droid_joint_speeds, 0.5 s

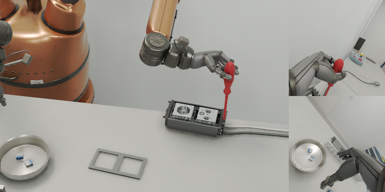R joints -34 57 -3 73 -55 39 67, 595 113 142, 0 0 -100, 100 0 0, 81, tips 13 -10 103, 18 89 104, 3 90 105, -11 90 102. L joints 79 54 71 87 32 -92 4, 424 712 223, 54 79 -30, 83 -56 1, 11, tips 16 -22 104, 14 -54 105, 6 -38 57, -9 -35 50. Torso joints 19. Camera 1452 639 987, -76 -12 -64, -16 99 0

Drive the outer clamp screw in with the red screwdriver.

[0.00, 0.00, 0.00, 0.00, 0.00, 0.00, 0.00, 0.00, 0.000, 0.000, 0.000, 0.000, 0.000, 0.000, 0.000, 0.000, 0.000, 0.000, 0.000, 0.000, -0.47, 0.19, -0.17, -0.67, 0.07, -0.41, -0.03, 0.92, -0.006, -0.006, 0.003, -0.002, 0.004, 0.002, 0.000, 0.003, 0.012, 0.000, 0.002, 0.010, 0.000]
